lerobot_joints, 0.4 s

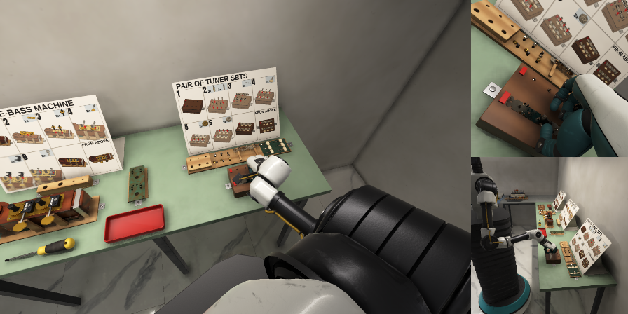R joints -17 25 109 1 -57 37, 367 -382 50, 3 -2 -100, 92 -38 4, 12, tips 18 28 107, 17 66 108, 6 44 73, -10 41 62, -21 39 58. Torso joints 451. Base. Head -38 52. Camera 49 -51 747, 49 -38 -78, -62 -79 0
{"j1.pos": -17.3, "j2.pos": 25.2, "j3.pos": 108.5, "j4.pos": 1.4, "j5.pos": -56.6, "j6.pos": 37.0, "grip.pos": 12, "thumb_x.pos": 17.5, "thumb_y.pos": 28.1, "thumb_z.pos": 106.6, "index_x.pos": 17.3, "index_y.pos": 65.8, "index_z.pos": 108.3, "middle_x.pos": 6.4, "middle_y.pos": 43.6, "middle_z.pos": 73.2, "ring_x.pos": -9.5, "ring_y.pos": 40.7, "ring_z.pos": 62.4, "little_x.pos": -21.1, "little_y.pos": 39.2, "little_z.pos": 58.1, "t1.pos": 450.7, "forward.pos": 0.0, "left.pos": 0.0, "turn_left.pos": 0.0, "pan.pos": -38.2, "tilt.pos": 51.5}

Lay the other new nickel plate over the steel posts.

{"j1.pos": -5.1, "j2.pos": 27.6, "j3.pos": 95.9, "j4.pos": 7.3, "j5.pos": -54.4, "j6.pos": 31.9, "grip.pos": 13, "thumb_x.pos": 17.3, "thumb_y.pos": 28.2, "thumb_z.pos": 106.8, "index_x.pos": 17.5, "index_y.pos": 64.9, "index_z.pos": 108.3, "middle_x.pos": 6.4, "middle_y.pos": 43.7, "middle_z.pos": 73.6, "ring_x.pos": -9.5, "ring_y.pos": 40.7, "ring_z.pos": 64.8, "little_x.pos": -20.9, "little_y.pos": 39.0, "little_z.pos": 58.6, "t1.pos": 450.7, "forward.pos": 0.0, "left.pos": -0.1, "turn_left.pos": 0.0, "pan.pos": -38.1, "tilt.pos": 51.5}
